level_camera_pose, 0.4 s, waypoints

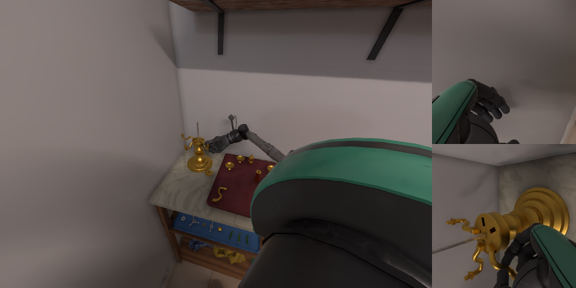R -61 432 602, -91 0 -42, -25 81 54, 0, tips 18 36 106, 19 54 108, 6 45 62, -10 42 56, -22 42 51. L -346 616 -73, -1 100 -5, 68 -3 -73, 39, tips 15 -20 124, 21 -74 125, 4 -74 126, -12 -75 122, -28 -76 109. Base. Head -46 34. Camera 603, 1 57 82, 100 -1 0
R485608400409500458475581554000t500500500i500500500m500500500r500500500l500500500 L414654232499600495568497427039t500500500i500500500m500500500r500500500l500500500 B500500500 E500500

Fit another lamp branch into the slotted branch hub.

R482609399403501477487581557000t501505498i501494497m500500501
